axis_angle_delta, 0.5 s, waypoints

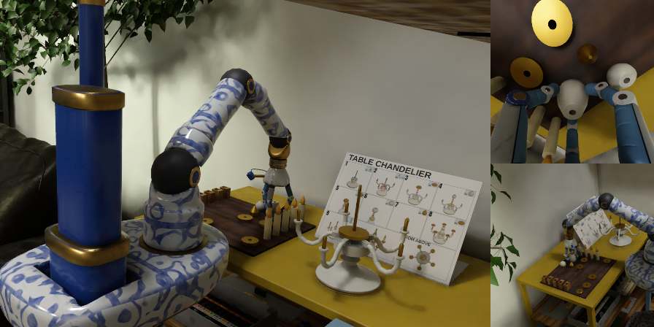R 607 103 47, 0 0 -100, 96 29 0, 46, tips 0 -31 147, 27 16 147, -27 16 147. Base. Camera -631 -772 582, 75 62 -25, 65 -76 7

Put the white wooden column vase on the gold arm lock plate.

position: -0.2 -0.7 5.2; gripper: 3.1; thumb: 0.0 1.4 -0.5; index: -1.7 -1.0 -0.7; middle: 1.7 -1.0 -0.7
base: 0.0 0.0 0.0
